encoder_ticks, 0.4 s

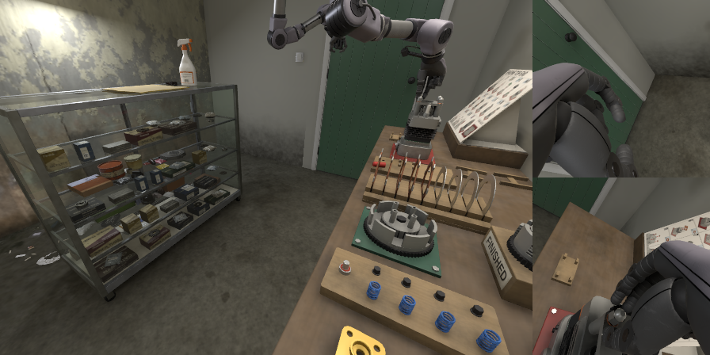R joints -12 18 104 31 -57 -25, 402 -320 1032, 0 -1 -100, 91 42 -1, 25, tips 15 27 124, 22 67 125, 5 66 125, -11 40 65, -27 38 59. L joints -5 14 126 10 -83 9, 430 315 1196, 0 0 -100, -100 0 0, 13, tips 15 -27 109, 23 -66 110, 5 -43 74, -11 -40 66, -27 -37 59. Torso joints 772. Base. Camera -475 -995 1143, 30 84 -46, 94 -33 1
1910,2249,3228,2403,1400,1764,25,15,27,124,22,67,125,5,66,125,-11,40,65,-27,38,59,1986,2208,3483,2167,1103,2145,13,15,-27,109,23,-66,110,5,-43,74,-11,-40,66,-27,-37,59,772,0,0,2048

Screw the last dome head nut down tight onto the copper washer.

2026,2327,3120,2708,1182,1289,24,15,27,124,22,66,125,5,67,125,-11,40,66,-27,38,59,1986,2209,3483,2167,1103,2145,13,15,-27,108,23,-66,110,5,-43,74,-12,-40,65,-27,-38,59,772,0,0,2048
